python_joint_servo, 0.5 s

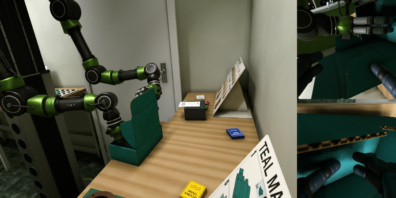R joints -22 5 84 -14 -76 -62, 530 -8 827, 28 53 -80, -12 85 51, 19, tips 0 -18 145, 12 18 147, -12 18 146. L joints 8 9 85 41 -83 -111, 550 83 974, 2 -98 -21, 40 20 -89, 78, tips 0 49 145, 12 -46 147, -12 -46 147. Torso joints 717. Base. Camera 894 -593 1247, -41 86 -31, 91 39 -13
right.servo_j([-0.384, 0.087, 1.458, -0.249, -1.332, -1.084])
right.gripper.move(0.019)
right.move_thumb(0.000, -0.018, 0.145)
right.move_index(0.012, 0.018, 0.147)
right.move_middle(-0.012, 0.018, 0.146)
left.servo_j([0.146, 0.165, 1.483, 0.714, -1.448, -1.939])
left.gripper.move(0.078)
left.move_thumb(0.000, 0.049, 0.145)
left.move_index(0.012, -0.046, 0.147)
left.move_middle(-0.012, -0.046, 0.147)
torso.move(0.717)
base.move(0.000, 0.000, 0.000)

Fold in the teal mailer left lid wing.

right.servo_j([-0.380, 0.092, 1.420, -0.244, -1.308, -1.083])
right.gripper.move(0.051)
right.move_thumb(0.000, -0.050, 0.148)
right.move_index(0.012, 0.018, 0.146)
left.servo_j([0.047, 0.254, 1.357, 0.707, -1.360, -1.888])
left.gripper.move(0.074)
left.move_thumb(0.000, 0.045, 0.145)
torso.move(0.716)
base.move(0.000, 0.000, -0.001)
